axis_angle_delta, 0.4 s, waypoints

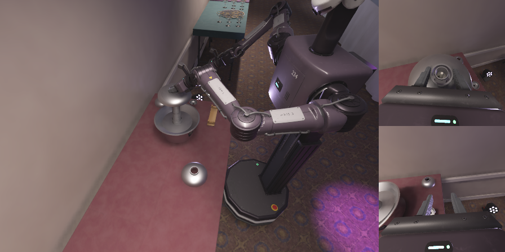R 399 -543 260, 76 -31 -58, -38 -93 0, 46. L 592 -236 366, 59 -52 -62, -66 -75 0, 55. Base. Camera 591 591 984, -6 -66 -75, -99 11 -2

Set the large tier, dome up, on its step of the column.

right position: 0.0 0.0 0.0
left position: 0.0 0.1 -10.1; rotation: 0.39 0.92 0.01 0.1; gripper: 4.6
base: 0.0 0.0 0.0
